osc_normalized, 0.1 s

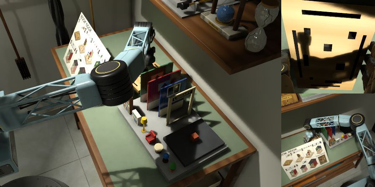R 826 263 31, 7 3 -100, -23 97 1, 152, tips 0 -96 174, 30 93 176, 0 93 177, -30 92 177. Base. Camera 374 -699 973, 28 64 -71, 92 -40 0

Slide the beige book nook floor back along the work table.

[-0.002, 0.001, 0.068, 0.000, 0.000, 0.000, -1.00, 0.000, 0.009, 0.004, 0.000, 0.000, 0.000, 0.000, 0.000, 0.000, 0.000, 0.000, 0.000, 0.000, 0.000, 0.000]
